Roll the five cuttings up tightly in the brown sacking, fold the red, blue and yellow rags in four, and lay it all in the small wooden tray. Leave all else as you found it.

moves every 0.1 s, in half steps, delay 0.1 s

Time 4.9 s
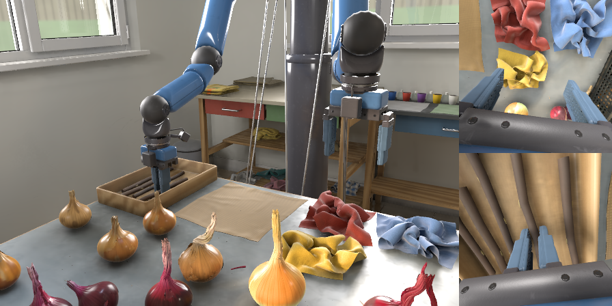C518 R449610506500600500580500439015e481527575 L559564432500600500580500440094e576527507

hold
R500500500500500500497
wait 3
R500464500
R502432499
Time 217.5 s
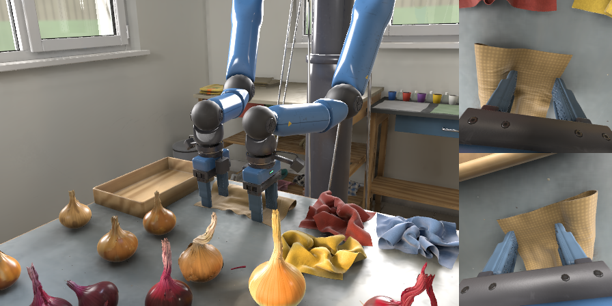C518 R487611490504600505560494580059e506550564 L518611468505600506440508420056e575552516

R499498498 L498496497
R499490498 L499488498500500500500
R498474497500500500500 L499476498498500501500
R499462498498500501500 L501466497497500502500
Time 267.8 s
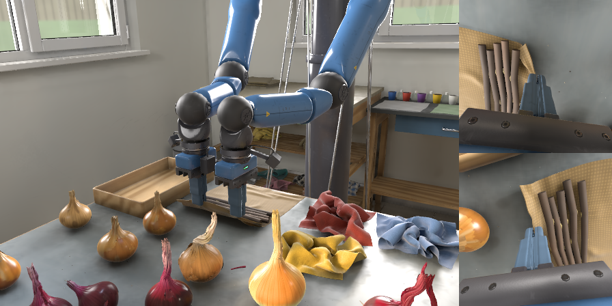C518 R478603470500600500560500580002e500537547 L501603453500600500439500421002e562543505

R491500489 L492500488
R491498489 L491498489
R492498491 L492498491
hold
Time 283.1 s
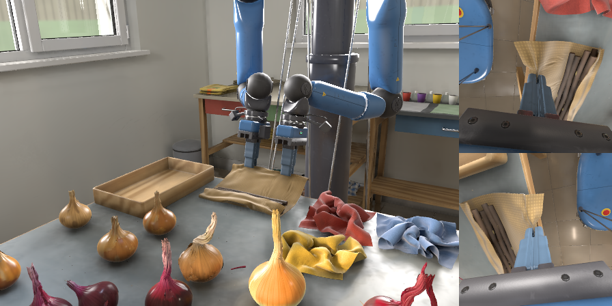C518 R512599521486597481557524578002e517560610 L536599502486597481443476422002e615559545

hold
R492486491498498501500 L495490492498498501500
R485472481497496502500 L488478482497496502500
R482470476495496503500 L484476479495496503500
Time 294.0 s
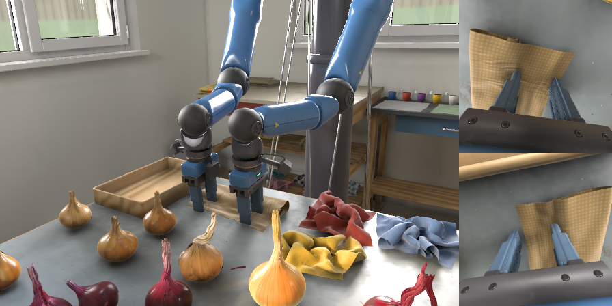C518 R481611483505600508554491583047e501543554 L510611464505600508446510417045e568548510

R498500497498504501497 L499500498498504501497
R498492497495508503494 L499492498495508503500
R499486498493508504500 L499486498493510504500
R501486502493508504500 L500488500493508504500
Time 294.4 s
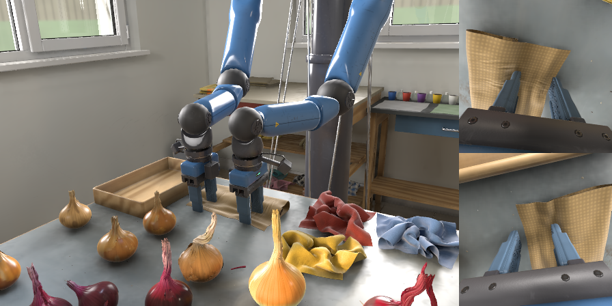C518 R480610483504600506557493582048e502544555 L509610464504600506443507418046e569549511

R502492503495506503495 L497492499495504503500
R504498502 L494498499497502502494
R506502501499500503494 L492500498497500502500
R507504500498500504500 L493502497498500501494
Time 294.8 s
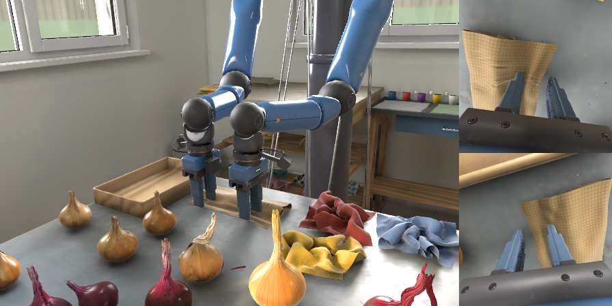C518 R481608483502600502561497580036e503546558 L509608464502600502439503420036e570549513

R507502500497500502494 L494502499498500501500
R506500501 L497502499497500502500
R504504502 L498504501
R501506502 L500506500
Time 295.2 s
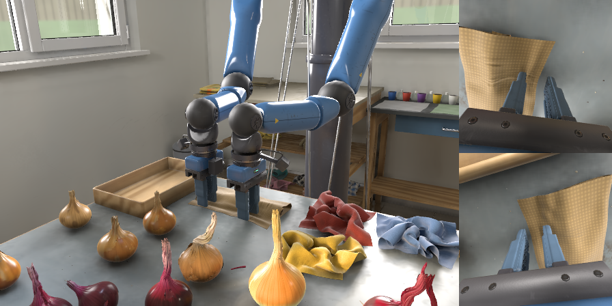C518 R482609483500600500560500580025e504547560 L507609463501600500440500420030e570550513

R501508502 L500508500
R500510500 L500508500500500500497
R500510500 L500510500
R500510500 L501512502
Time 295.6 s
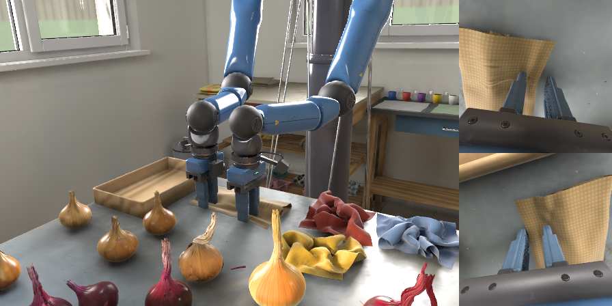C518 R482611483500600500560500580025e504547560 L507610463500600500440500420030e570550513

hold
hold
hold
hold
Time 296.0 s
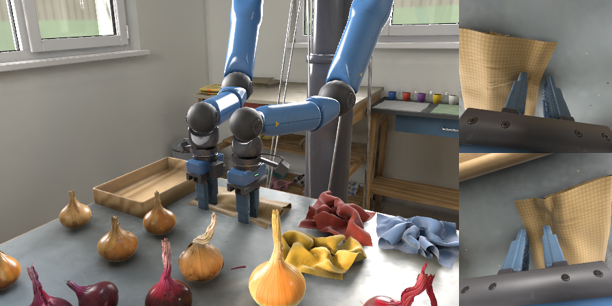C518 R482611483500600500560500580024e504547559 L507611463500600500439500420027e570550513

hold
R500506500498500501494 L502504499500500500494
hold
R500506500500500500500
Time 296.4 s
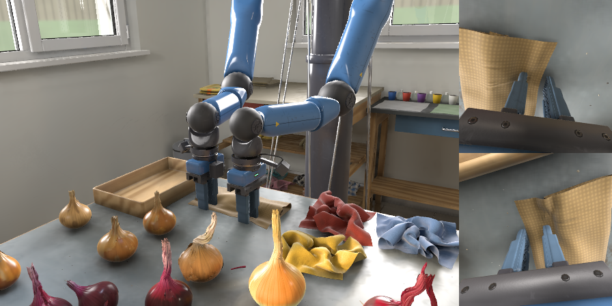C518 R482611483500600500560500580025e504547560 L507611463500600500439500420027e570550513

R500506500500500500494
R498506501500500500494 L500504500500500500494
hold
L500504500500500500497
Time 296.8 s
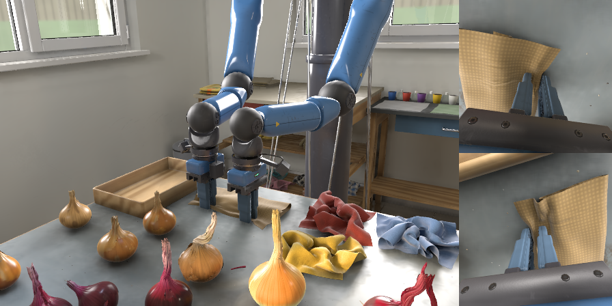C518 R482611483500600500560500580013e504547560 L508611463500600500439500420015e570550513

hold
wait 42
R500504500500500500496 L500502500500500500496
hold
R500504500500500500496 L500502500500500500496
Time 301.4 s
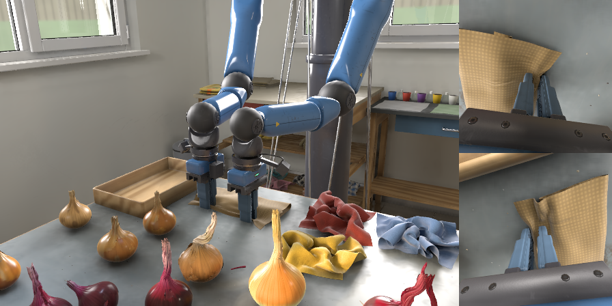C518 R482611483500600500561500580013e504547560 L508611463500600500439500420012e570550513

L500502500500500500497
R498504501500500500497
hold
R501504502500500500497
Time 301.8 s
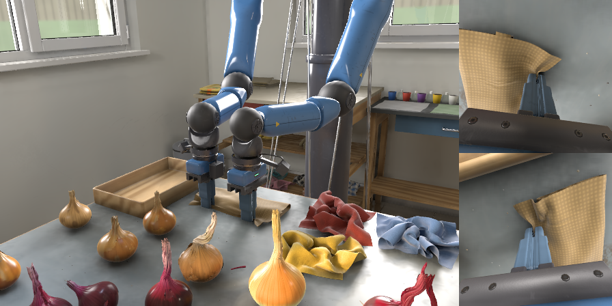C518 R482611483500600500561500580003e504547559 L507611463500600500439500420002e570550513

L500502500500500500497
hold
R501504502500500500504
L500502500500500500504
hold
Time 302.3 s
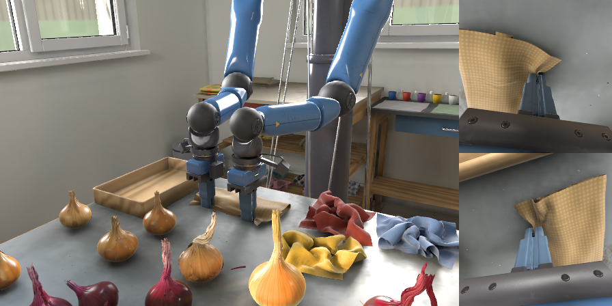C518 R482611483500600500561500580002e504547560 L507611463500600500439500420002e570550513

hold
hold
hold
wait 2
R501488502 L502486499
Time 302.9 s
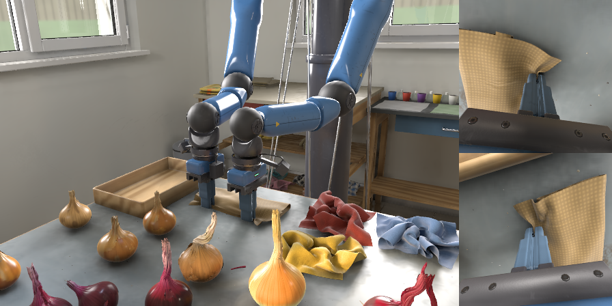C518 R482611483499600500561501580002e504547560 L507611464500600500439500420002e570550513

R502474503 L503472501
R502466503 L502466503
R503466505 L504464507
R503464505 L505464508
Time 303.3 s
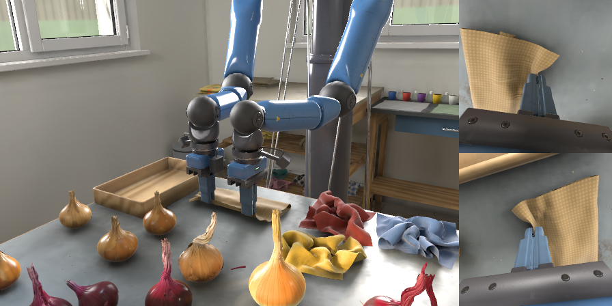C518 R482607484500600500561500580002e505548561 L508607464500600500439500420002e571550514

R504464507 L507464507
R508464509498500501500 L509464511498500501500
R510464512495500503500 L511462514495500503500
R515462519493500504500 L515460519493500504500
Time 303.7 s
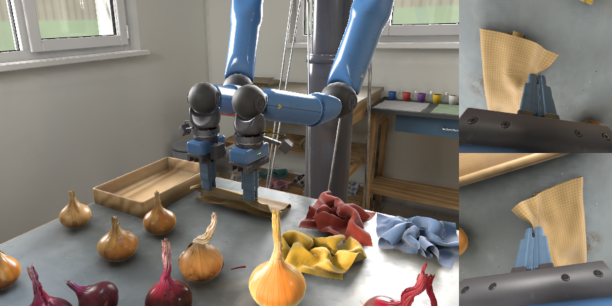C518 R484599485499600499561501579002e505549562 L509598466499600499439499420002e572551515

R517462522494500506500 L517462522495500503500
R519468526496500505500 L519466526495500503500
R519472526495500503500 L520470527494500506500
R520476527493500504500 L523478528493500507500
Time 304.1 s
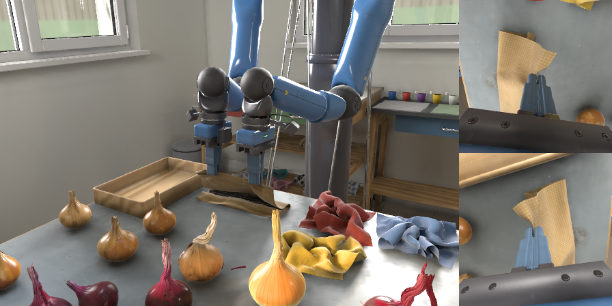C518 R487590490496600494560507579002e508552568 L513590470496600494440493421002e576554520

R522482531491500508500 L524482530492500505500
R527484535491500508500 L527482535492500505500
R528486537491500508500 L529484538490500507500
R528490537491500508500 L529490538491500508500
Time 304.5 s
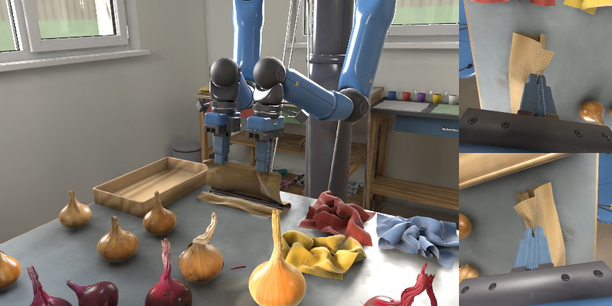C518 R492586497491599488560515579002e512556577 L518585477491599488440485421002e584557526

R529494538492500505500 L529494538493500507500
R529500538493500504500 L530502540493500504500
R529508538495500503500 L530510540493500504500
R530516540495500503500 L532516542495500503500
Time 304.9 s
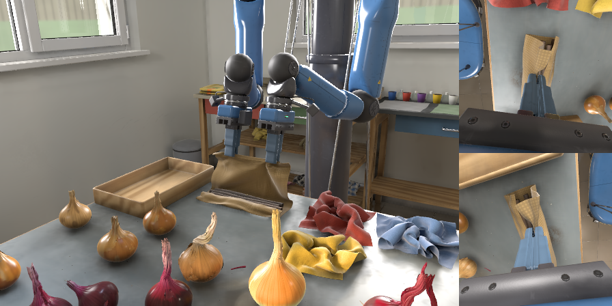C518 R500585506486597481559524577002e516559592 L526584487486597481441476423002e598560537

R532522542496500505500 L532520542495500503500
R528524537496500505500 L529524538496500505500
R526526533495500503500 L526528533498500504500
R521528529498500501500 L522530526
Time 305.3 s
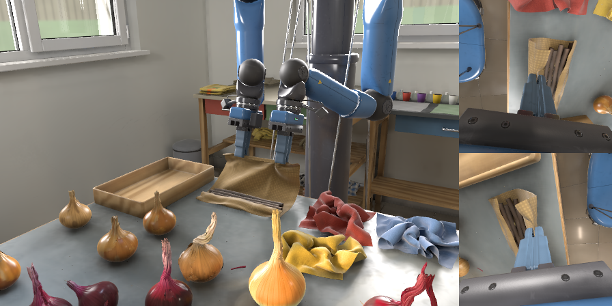C518 R505589514483596478558528576002e517560602 L532588495483596478442472424002e608560542

R518530524502500499500 L518532524
R516534521502500496500 L516534521502500499500
R515538519 L515538519503500498500
R513540516502500499500 L513540516503500498500
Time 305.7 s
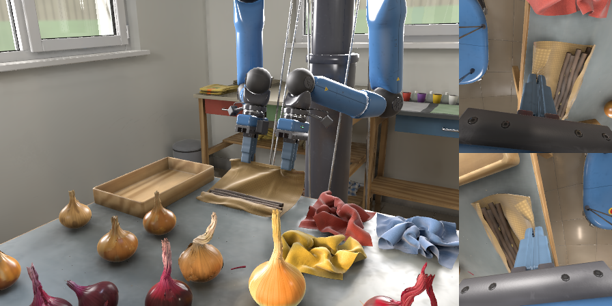C518 R510597520484596478558528576002e517560611 L536597501483596478442472423002e618559546

R510540512503500498500 L510540512
R504524507 L505526508502500499500
hold
R500500500
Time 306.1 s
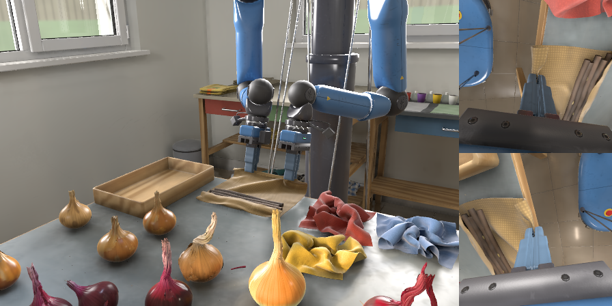C518 R512603522484597479559526577002e517560613 L538603504484597480442474423002e620558547

hold
R501500502500498500512 L500498500500500500512
R502500503500496500500 L504500502500496500500
R502502503498492501526 L505502504500492500526
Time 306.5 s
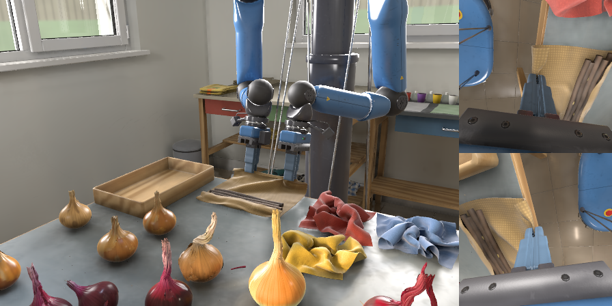C518 R512604522485597480558526577002e517560613 L538603504484597480442475423002e620558547

R504502502498490501500 L502502503500492500500
R504498502500492500507 L502500503499492498517
R501492502 L501492502497494499500
R497484499 L499484498498498501503
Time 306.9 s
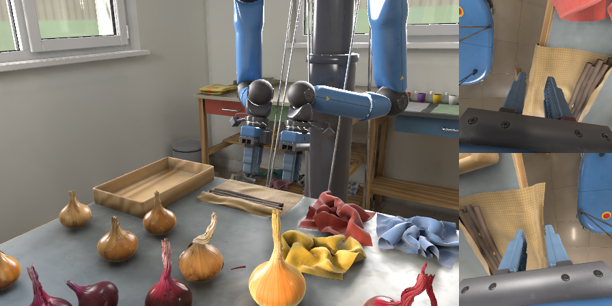C518 R512604523486597478553526581031e517560615 L539604505486597479446475420030e620558546

R498474497498500501500 L499474498
R498466497498500501504 L498468497498500501500
R498468497498500501500 L498470497
R496476493500500500511 L494476494500500500512
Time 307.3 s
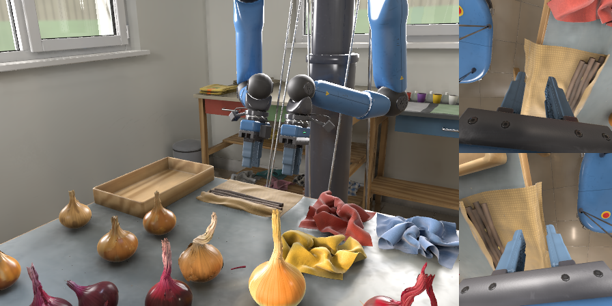C518 R512598523485596477553527580035e517560614 L538598504485596477447473419033e620559546

R489484486503500498500 L489482486503500498500
R481490474508500495511 L480490477508500495510
R472496461510500493500 L470496465510500493500
R466498451510500493511 L462498456510500493510
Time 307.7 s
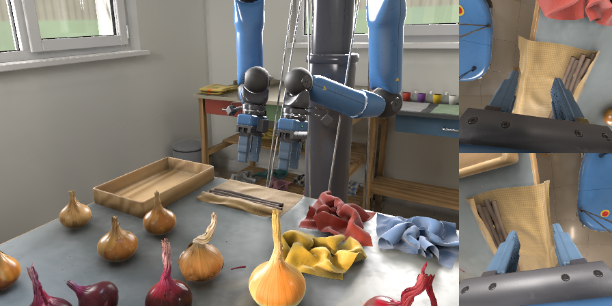C518 R510594520487597480553524581057e517560608 L536594501487597480447476419055e613560544

R464496447510500493500 L462496456510500493500
R466496451510500493504 L464496459510500493503
R470500457508500495500 L467500464508500495500
R474502464507500496505 L472502468507500496504
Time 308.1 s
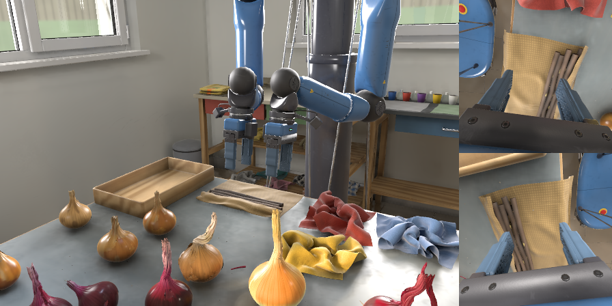C518 R502594508492599488554514583072e516559591 L528594491492599488446486417068e598560537

R477504467507500496500 L474506471507500496500
R478508469507500496504 L474508471507500496504
R478512469507500496500 L475512473507500496500
R480514470507500496504 L477514475507500496504
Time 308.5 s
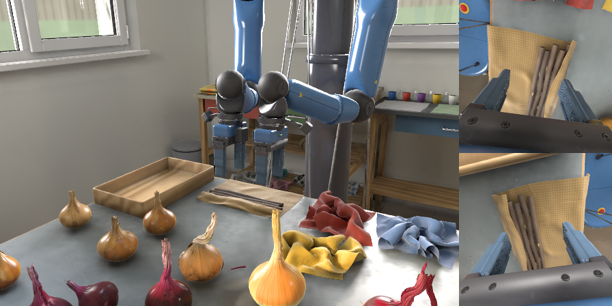C518 R497595501496600494555507583081e513557580 L522595485496600494445493417076e589559530

R480516473507500496500 L479516475507500496500
R482516476507500496500 L481516479507500496500
R491510487 L490510488
R498502497 L497502495502500499500
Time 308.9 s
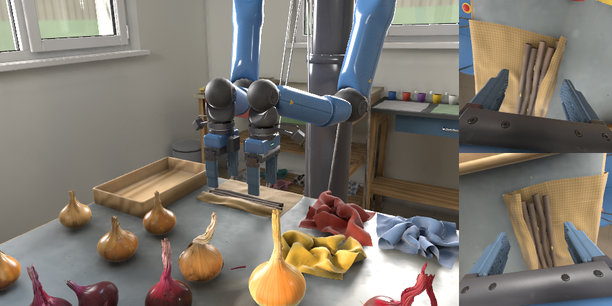C518 R492599494500600500555500584085e510554571 L517599479499600500445499416080e581556524

hold
hold
hold
hold
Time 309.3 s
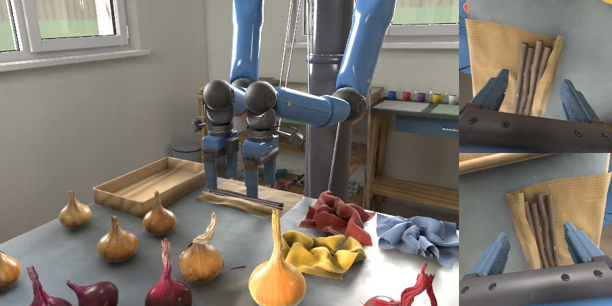C518 R492599494500600500555500584085e510553571 L517599478500600501445500416080e580556523

R496506493500500500494 L493504493500500500494
R490510485 L489508486
R490510480 L487512484
R491510482 L486512483500500500494
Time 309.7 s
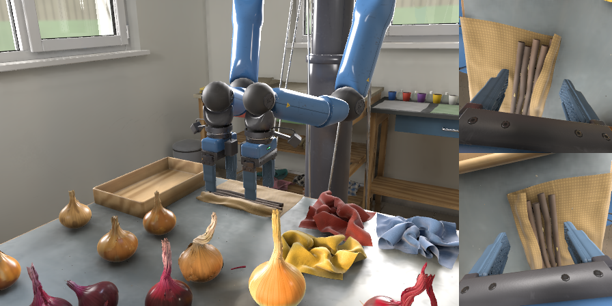C518 R491601492500600500555500584085e509553569 L515600477500600501445500416078e579555522

R490510485500500500494 L485510481498500501494
R489510483 L489510483498500501494
R493512490500500500494 L493510490500500500494
R498512497 L498510497500500500494
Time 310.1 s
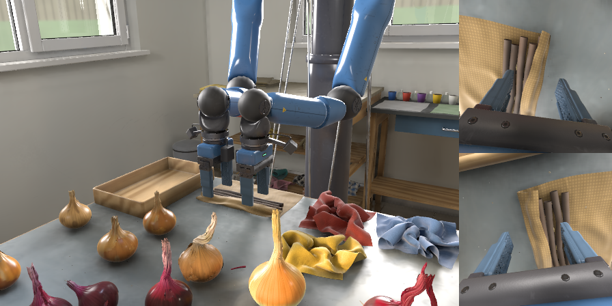C518 R489603488500600500555500584075e508551566 L512603473500600500445500416066e576554520

R500512500500500500494 L500512500500500500493
R501512502 L501512502
R500512500500500500494 L501512502
R500512500 L500512500500500500495
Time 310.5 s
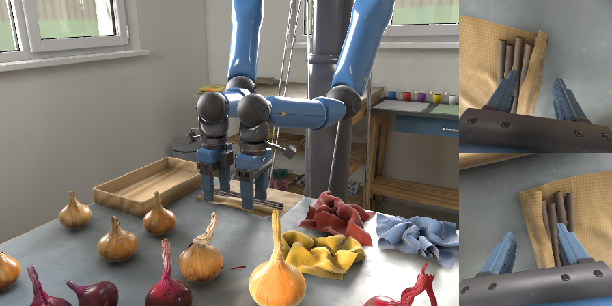C518 R488606488500600500555500584063e508551565 L512606472500600500445500416055e576554519

R498506497500500500494 L496506498
R497502495 L494500494500500500494
R496498493498500501493 L496500493
R497498495 L496500493500500500495
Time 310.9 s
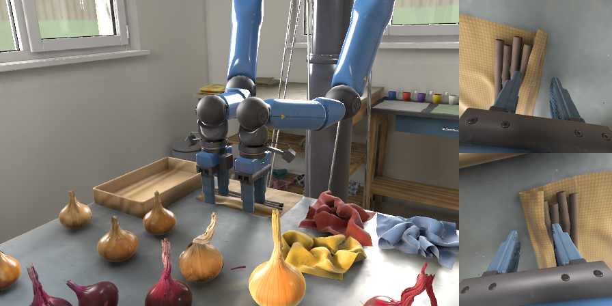C518 R488608487500600500555500584051e507550564 L511607472500600500445500416044e576553519

R497500495500500500495 L497500495
R496500493 L497498495500500500495
R496500493500500500495 L496498493
R494500494 L494500494500500500495
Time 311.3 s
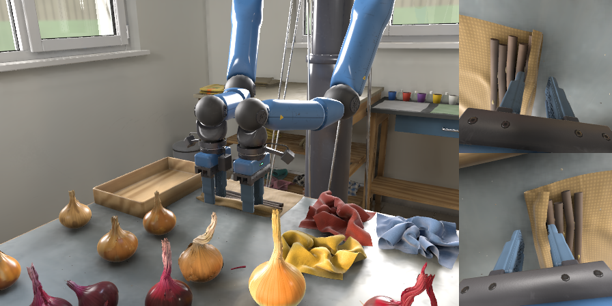C518 R487608486500600500555500584039e507550563 L511607471500600501445500416034e574553518

R494498494500500500495 L494500494
R497498495 L494500494498500501495
R497500495500500500495 L496500493
R495500496500500500494 L497500495500500500500
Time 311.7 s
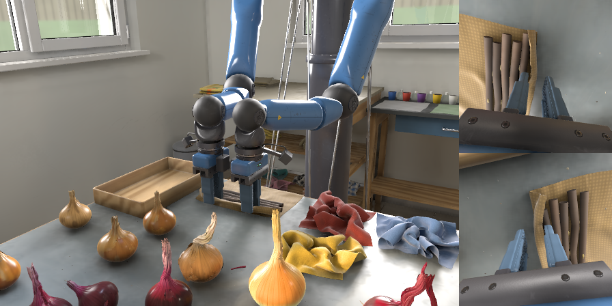C518 R486608484500600500555500584029e506549562 L509608469500600500445500416024e573552517

R495502496 L497502495
R498504497 L498504497
R499504498 L499504498
R499504498 L500506500500500500497
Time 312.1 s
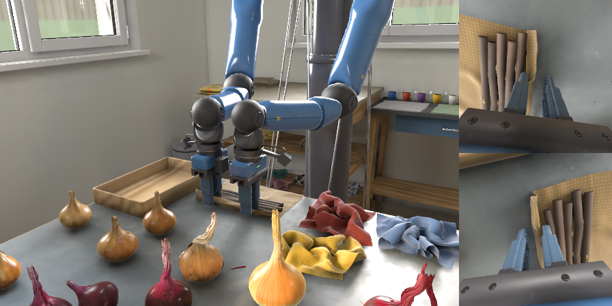C518 R485608484500600500555500584023e506548561 L509608468500600500445500416024e572552516

R499506498 L499506498
R499506498 L499506498
hold
hold
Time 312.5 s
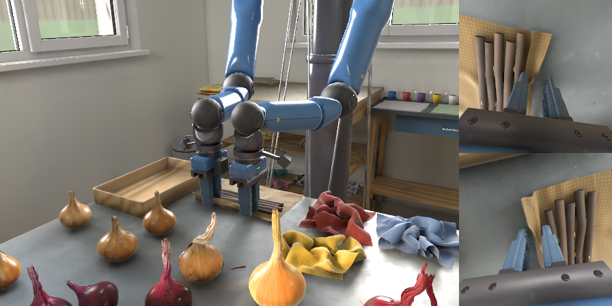C518 R485609483500600500555500584023e505548560 L508609468500600500445500416024e572551516

hold
hold
hold
hold
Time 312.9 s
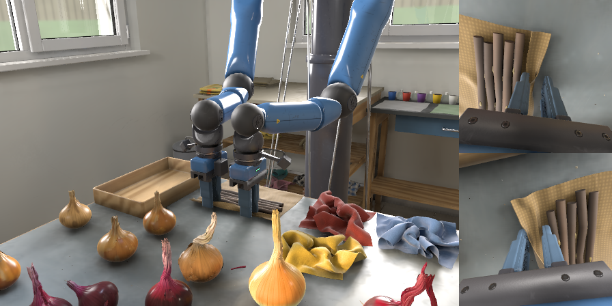C518 R485610483500600500555500584023e505548560 L508610468500600500445500416021e572551516

hold
hold
R501500502500500500493 L500496500500500500503
L500490500
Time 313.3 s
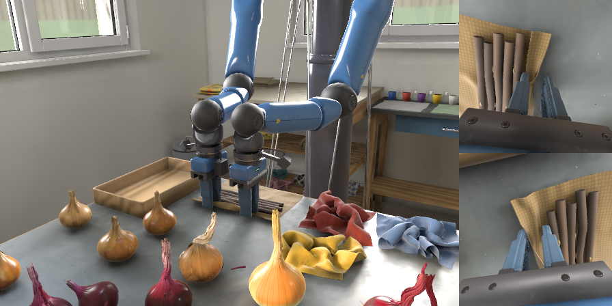C518 R485610483500600500555500584023e505548560 L508610468500600500445500416021e572551516

L500488500
L500490500500500500505
L500490500
R500500500500500500494 L500490500
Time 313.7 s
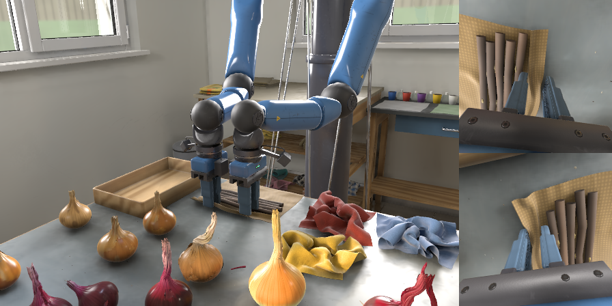C518 R485610483500600500555500584016e506548560 L508608468500600500445500416026e572551516

L500488500
R500498500500500500497 L500486500500500500504
L500486500
R500500500500500500497 L500486500500500500503
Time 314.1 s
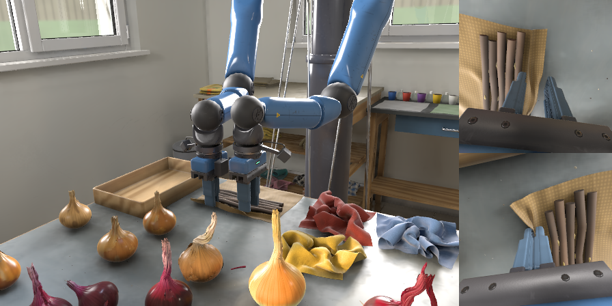C518 R485610483500600500555500584004e506548560 L508605467500600500445500416030e572551516

R501500502 L500486500
L500486500
R500496500 L501490502
R498492497 L501494502
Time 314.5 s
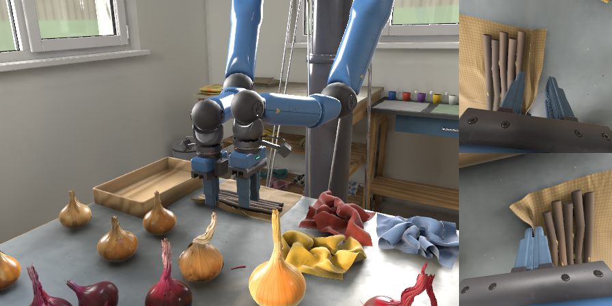C518 R485610483500600500555500584002e506548561 L508602467500600500445500416033e572551515

R498488497500500500504 L498496501
R498488497 L498494501
R498490497 L500494500
R496492498 L500494500
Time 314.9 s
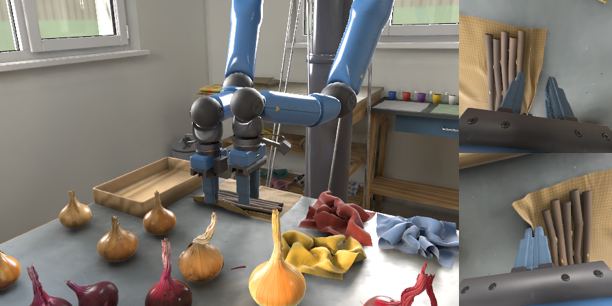C518 R485608483500600500555500584002e505547560 L508601468500600500445500416033e571551515

R497494499
hold
hold
hold
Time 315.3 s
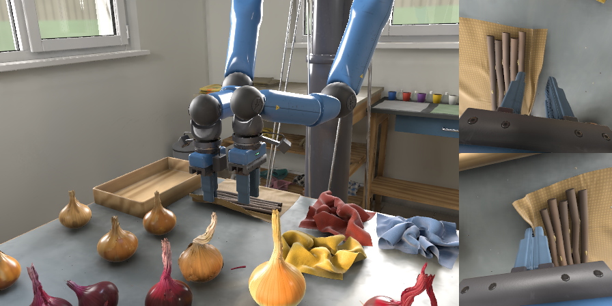C518 R484606482500600500555500584002e505547559 L508600468500600500445500416033e571551515

hold
hold
hold
hold
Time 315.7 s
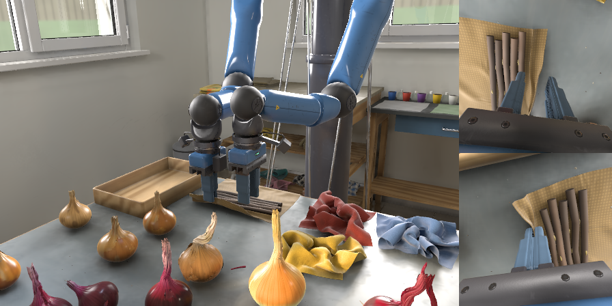C518 R484606482500600500555500584002e505547559 L508600468500600500445500416033e571551515

L501506502500498500500
L501514502
L501516502500498500500
L498516501500496500500
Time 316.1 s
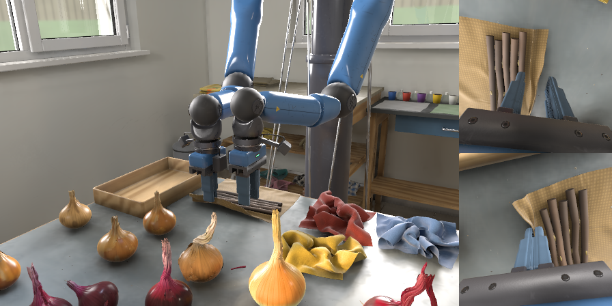C518 R484606482500600500555500584002e505547559 L508602468500600500446500416033e572551516

L498516501500496500500
L501514502500496500500
L501516502
L498516501500498500497
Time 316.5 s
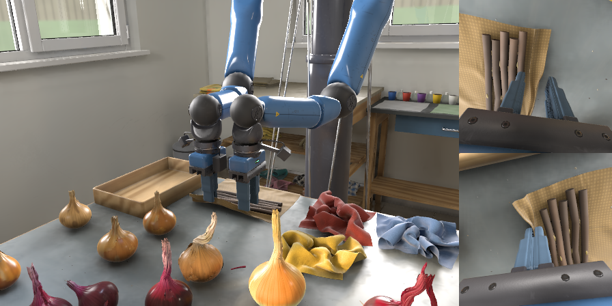C518 R484606482500600500555500584002e505547559 L508605468500600500449500414033e572551516

hold
L499502498500498500494
L498500497
L498500497500500500497
